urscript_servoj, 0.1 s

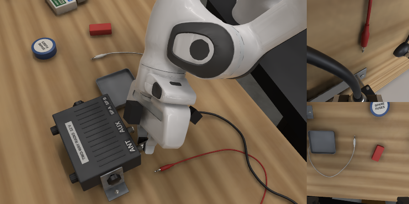R joints 4 -4 -2 120 6 59 -185, 607 -322 288, 10 9 -99, 9 -99 -9, 80. L joints 73 39 -36 107 -27 46 59, 602 23 59, 42 50 -76, -7 85 53, 17. Camera 714 293 619, -24 -52 -82, -92 38 3
servoj([0.0751, -0.0748, -0.0308, 2.0888, 0.1027, 1.0305, -3.2327]) # right
rq_move(0) # right
servoj([1.2679, 0.6730, -0.6356, 1.8636, -0.4695, 0.8031, 1.0290]) # left
rq_move(201) # left

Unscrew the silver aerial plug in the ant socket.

servoj([0.0752, -0.0720, -0.0308, 2.0863, 0.1028, 1.0309, -3.2328]) # right
servoj([1.1812, 0.5625, -0.5951, 2.0252, -0.4056, 0.4732, 1.0634]) # left
rq_move(255) # left
